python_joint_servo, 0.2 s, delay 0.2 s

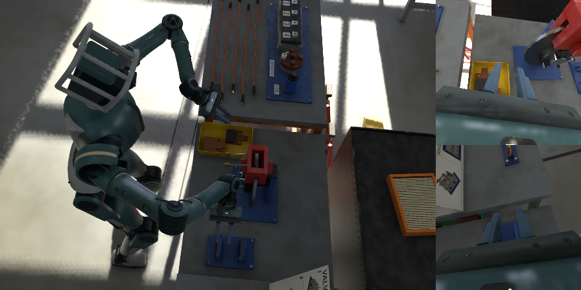R joints 106 41 -128 98 -105 102 150, 456 -380 195, -7 -73 -68, -99 10 0, 30. L joints 89 52 -100 131 -148 63 78, 486 126 241, 75 -23 -62, -30 -95 0, 28. Torso joints 404. Base. Camera 346 -984 1742, 5 54 -84, 100 -2 5
right.servo_j([1.854, 0.717, -2.236, 1.713, -1.834, 1.788, 2.621])
right.gripper.move(0.030)
left.servo_j([1.562, 0.913, -1.754, 2.286, -2.589, 1.102, 1.363])
left.gripper.move(0.028)
torso.move(0.404)
base.move(0.000, 0.000, 0.000)

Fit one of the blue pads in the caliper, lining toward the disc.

right.servo_j([1.709, 0.599, -2.218, 1.639, -1.840, 1.744, 2.727])
left.servo_j([1.562, 0.912, -1.754, 2.286, -2.589, 1.103, 1.364])
